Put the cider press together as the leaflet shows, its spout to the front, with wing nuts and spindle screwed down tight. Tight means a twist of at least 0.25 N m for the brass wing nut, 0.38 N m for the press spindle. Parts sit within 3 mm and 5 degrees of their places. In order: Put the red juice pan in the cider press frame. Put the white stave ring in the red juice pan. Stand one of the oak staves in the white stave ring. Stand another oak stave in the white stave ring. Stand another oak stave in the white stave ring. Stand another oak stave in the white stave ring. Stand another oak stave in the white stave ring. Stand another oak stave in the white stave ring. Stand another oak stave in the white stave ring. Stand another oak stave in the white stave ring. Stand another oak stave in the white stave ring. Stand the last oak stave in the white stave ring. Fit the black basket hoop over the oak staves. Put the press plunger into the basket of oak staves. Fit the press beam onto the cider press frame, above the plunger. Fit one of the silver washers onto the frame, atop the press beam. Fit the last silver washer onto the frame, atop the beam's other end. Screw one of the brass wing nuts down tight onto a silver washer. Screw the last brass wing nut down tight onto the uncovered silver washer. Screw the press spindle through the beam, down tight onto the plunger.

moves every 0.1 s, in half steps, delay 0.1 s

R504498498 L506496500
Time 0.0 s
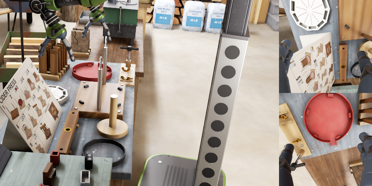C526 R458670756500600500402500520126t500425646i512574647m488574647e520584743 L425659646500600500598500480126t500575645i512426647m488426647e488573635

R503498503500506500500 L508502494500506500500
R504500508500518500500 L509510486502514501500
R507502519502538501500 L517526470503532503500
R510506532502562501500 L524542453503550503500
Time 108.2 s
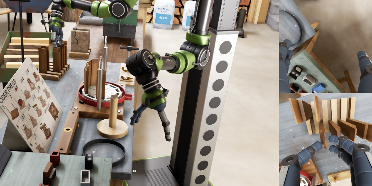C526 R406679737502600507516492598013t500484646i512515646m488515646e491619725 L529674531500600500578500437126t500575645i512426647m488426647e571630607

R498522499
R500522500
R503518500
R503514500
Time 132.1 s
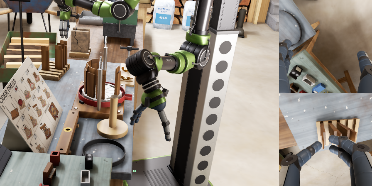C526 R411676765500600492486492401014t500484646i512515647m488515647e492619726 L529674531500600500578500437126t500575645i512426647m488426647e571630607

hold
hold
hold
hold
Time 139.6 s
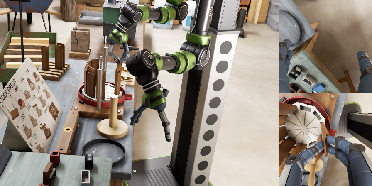C526 R493670676509600503594491532001t500491645i512509646m488508647e561620744 L529674531500600500578500437126t500575645i512426647m488426647e571630607

R500510503
R502512501
R500512500
R500512500
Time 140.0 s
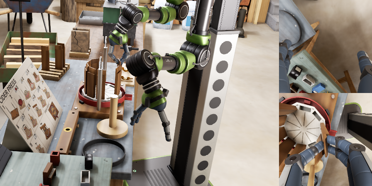C526 R493672676509600503594490532001t500491645i512509646m488508647e562620744 L529674531500600500578500437126t500575645i512426647m488426647e571630607

R500514500501500498500
R500514500
R498514499501500498500
R498512499501500498500
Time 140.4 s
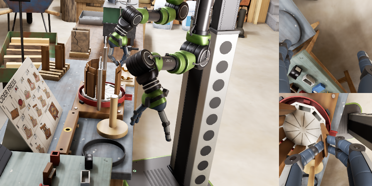C526 R493674676510599503594490532001t500491645i512509646m488508647e561621744 L529674531500600500578500437126t500575645i512426647m488426647e571630607

R498512499
R498508499501500498500
R498506499
hold
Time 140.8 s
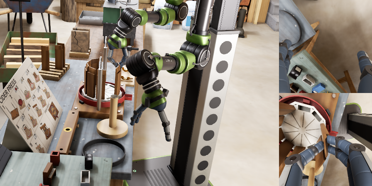C526 R493676675511599504594489532001t500491645i512509646m488508647e561621743 L529674531500600500578500437126t500575645i512426647m488426647e571630607

R502498501
hold
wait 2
R502500501
hold
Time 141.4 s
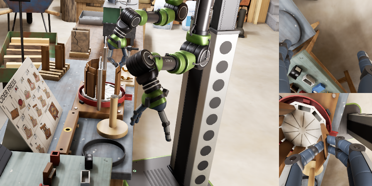C526 R493676675511599504594488532001t500491645i512509646m488509647e560621743 L529674531500600500578500437126t500575645i512426647m488426647e571630607

Rt500517492i500485492m500484492
R502498501t500506498i500495498m500494498
R502496501t500499500i500501500m500501500
R502484501t500498500i500502500m500502500
R502472501t500497500i500503500m500503500
R495456506500504500500t500496500i500504500m500504500
R484448513500510500500i500503500m500504500
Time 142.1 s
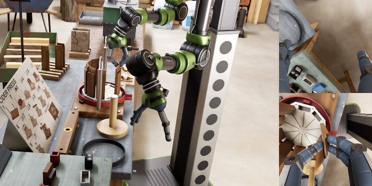C526 R493673675511599504594488532007t500487645i512512646m488511647e561621742 L529674531500600500578500437126t500575645i512426647m488426647e571630607

R457446529500526500500
R430450546499542502500
R403464562500556503500t500499500
R387478572502566501500
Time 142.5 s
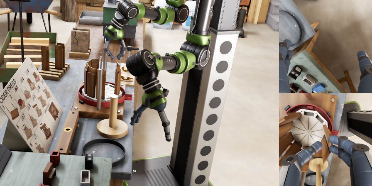C526 R485664680511599502598489516013t500485646i512514647m488515647e562624733 L530674531500600500578500437126t500575645i512426647m488426647e571630607

R376492579502572501500
R372500583502574501500
R371504585503574503500
R371504585503574503500
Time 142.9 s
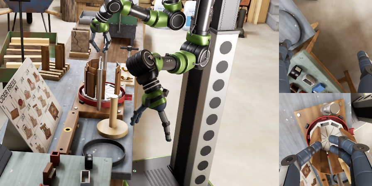C526 R465663692511599497597489477013t500484646i512514647m488515647e551629719 L529674531500600500578500437126t500575645i512426647m488426647e571630607

R372506583503574503500
R372506583503576503500
R372506583503576503500
R371506582503576503500
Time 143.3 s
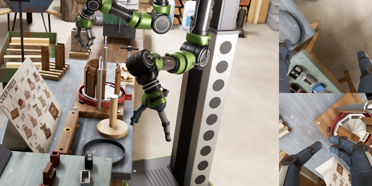C526 R446664704509599494582489443013t500484646i512514647m488515647e537630713 L529674531500600500578500437126t500575645i512426647m488426647e571630607

R371506582503574503500
R372506580503574503500
R373506582503574503500
R373508582503574503500
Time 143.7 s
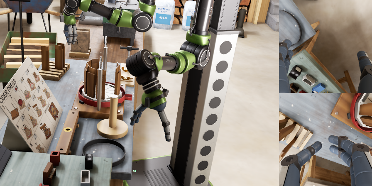C526 R422666718505600492546490412013t500484646i512514647m488515647e509627712 L529674531500600500578500437126t500575645i512426647m488426647e571630607

R373512582503574503500
R376520579503572503500
R390534572503566503500
R407548560502556501500
